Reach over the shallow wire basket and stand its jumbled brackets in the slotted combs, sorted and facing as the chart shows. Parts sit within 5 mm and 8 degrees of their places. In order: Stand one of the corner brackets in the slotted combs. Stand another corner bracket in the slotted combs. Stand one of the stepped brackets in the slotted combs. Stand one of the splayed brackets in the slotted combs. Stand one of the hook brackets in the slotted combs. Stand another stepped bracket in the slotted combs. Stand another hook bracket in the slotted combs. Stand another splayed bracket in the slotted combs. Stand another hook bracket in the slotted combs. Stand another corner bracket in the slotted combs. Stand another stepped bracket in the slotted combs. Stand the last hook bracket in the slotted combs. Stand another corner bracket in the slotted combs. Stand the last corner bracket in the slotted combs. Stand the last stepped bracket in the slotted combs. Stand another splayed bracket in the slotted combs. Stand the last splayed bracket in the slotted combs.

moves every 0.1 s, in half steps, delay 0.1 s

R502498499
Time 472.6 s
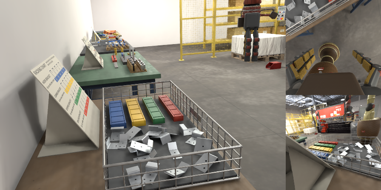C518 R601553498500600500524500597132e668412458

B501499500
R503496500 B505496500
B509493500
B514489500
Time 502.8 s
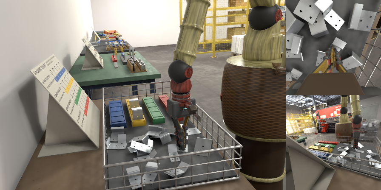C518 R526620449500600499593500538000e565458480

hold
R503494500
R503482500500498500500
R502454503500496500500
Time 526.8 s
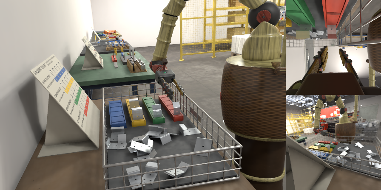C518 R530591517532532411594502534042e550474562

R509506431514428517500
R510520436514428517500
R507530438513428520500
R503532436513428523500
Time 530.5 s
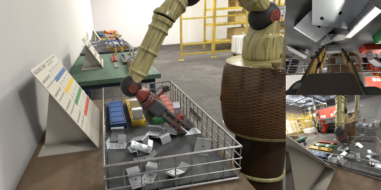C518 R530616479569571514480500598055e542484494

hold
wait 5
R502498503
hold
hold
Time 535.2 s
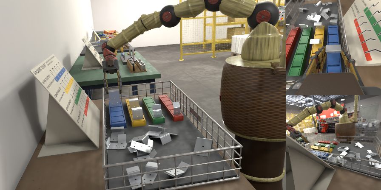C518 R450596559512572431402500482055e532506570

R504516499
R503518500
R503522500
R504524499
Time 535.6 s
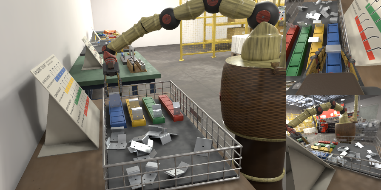C518 R450601560512572431402500482055e532509570

R502518499
R503512498
R504504499
R504500499
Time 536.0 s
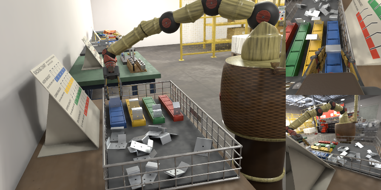C518 R450605559512572431402500482055e531513570

hold
hold
R503496498500500500511
hold
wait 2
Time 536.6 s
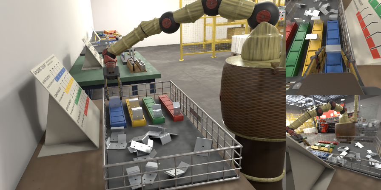C518 R450606560512572431402500482055e531513570

hold
R504496499
hold
hold
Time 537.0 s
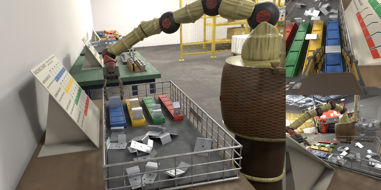C518 R450606559512572431402500482066e531514570

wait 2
R504488499
R503474498
R503446495502502499500
R503422485501506494490
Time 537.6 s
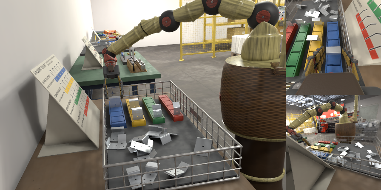C518 R450603559512572431402500483066e531512570

R503416446502518480500
R504430405503534462500
R506450375504544451500e494458441
R507468364503548446500
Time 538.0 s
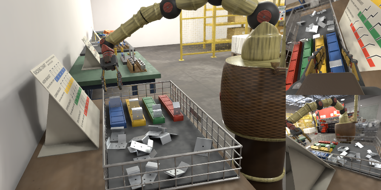C518 R450588545513571430402519501062e532495564

R510482362504550443500
R513486362505552442500
R518492361505552442500
R519494363507550441500
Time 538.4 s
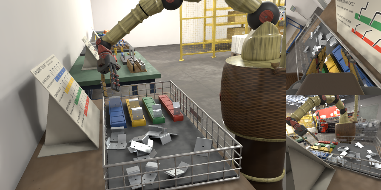C518 R452585516515568428425555537056e532485550

R523498365506550439500
R526502365507550438500
R529508365509550437500
R530510367510550439500
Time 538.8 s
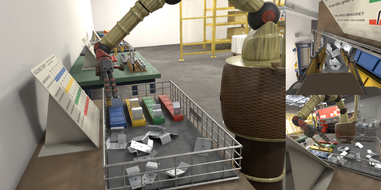C518 R457586486517566426474575561056e532480536

R534512369510550439500
R535512370510548439500
R538512371512548437500
R540512374513548436500
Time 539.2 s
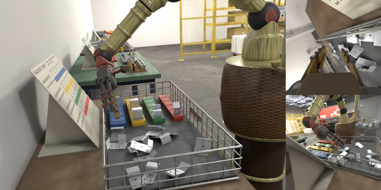C518 R464589458520563425531568566056e532478521

R542512375513548436500
R544514378514548438500
R547524382516548439500
R545534386516546439500
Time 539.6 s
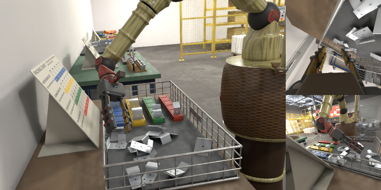C518 R473593431523562425578535552056e533478506

R541548404515538448500
R533556426511530459500
R521542455506520475500
R513524477503512488500
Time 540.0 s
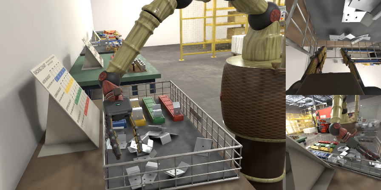C518 R481604412526562425595499532056e533485493

R505504493
R506500501500502500500
hold
hold
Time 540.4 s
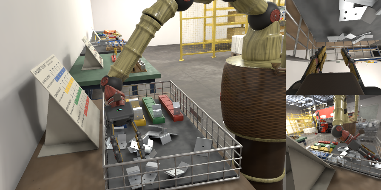C518 R482606411525561425596496528056e534488491

R500496500500500500500
hold
R502502503
R504512505
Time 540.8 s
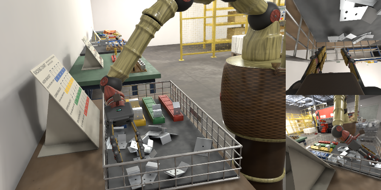C518 R481606410525561425596495528056e533488491

R505522503
R504530502
R504532502
R504528502
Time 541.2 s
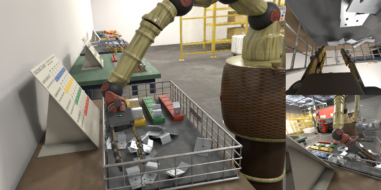C518 R482612411525561425596495528056e533492491

R504520502500502500460
R504512502500502500460
R504506502500500500460
hold
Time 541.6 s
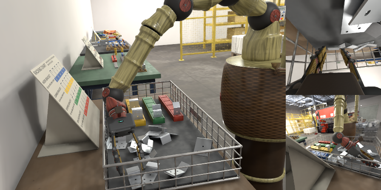C518 R482616411525561425596495528054e532496490

R502496503500500500460
R501494502500500500460
R503494500500500500490
R503496500500500500490
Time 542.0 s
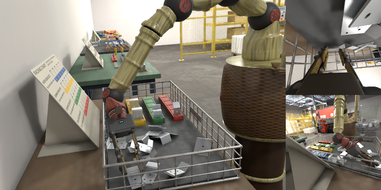C518 R482617411525561425596495528039e532497490

R504496502500500500490
hold
hold
R501494502
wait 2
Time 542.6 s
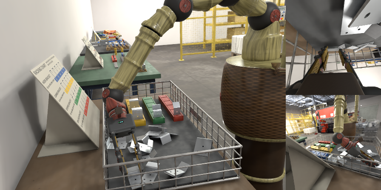C518 R482617411525562425596495528039e532497490

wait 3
R502494503
hold
hold
R502496503
hold
R502494503
R502486503
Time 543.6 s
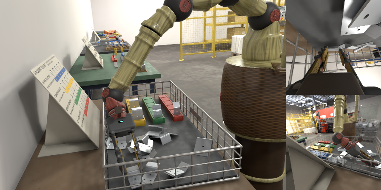C518 R482617411525561425596495528039e532497491

R502476509500500503500
R500454526497494510500
R497438548495488517500
R492438583493474533500
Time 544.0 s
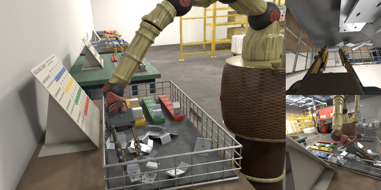C518 R481611415524562425595500530039e532492492

R493452613491462550500
R491462630487456558500
R493466633489454560500
R497468632492452560500
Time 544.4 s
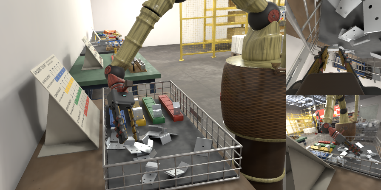C518 R479601439520564426578535552039e534480505

R500468632493452559500
R504468634493450559500
R507468635495450558500
R507466635493450556500
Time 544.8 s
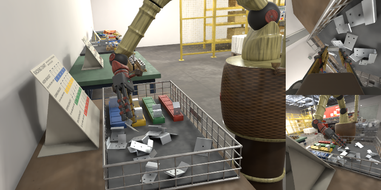C518 R479595467517568429533564569039e538471520

R510466635495448555500
R514468634495448555500
R517470632495448555500
R520474632495446555500
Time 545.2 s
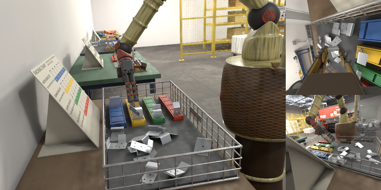C518 R480589495514571431479570568039e543464535

R523482635497446554500
R525494635497446554500
R527506634497444554500
R530520632497444551500
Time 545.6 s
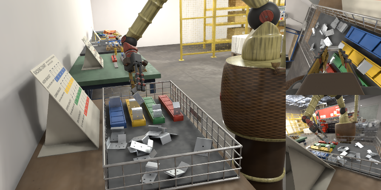C518 R485586523512573433430554547039e549461549

R533530629498444550500
R536538627498444550500
R537538624497446548500
R534534611496450544500
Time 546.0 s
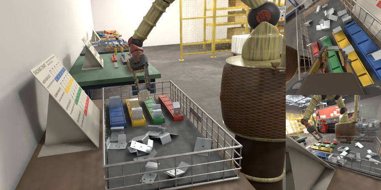C518 R491593550511576436403523511039e552466562

R534532591497458535500
R523522561500472523500
R513512533501484514500
R506502511
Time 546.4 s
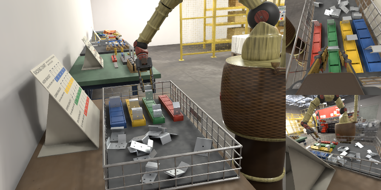C518 R496599567511577437401502485039e555472573

hold
R502496499
hold
hold
hold
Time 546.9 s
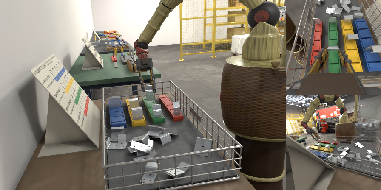C518 R497600568511577437401500483039e555473573

R502498499
R500498497
hold
hold
hold
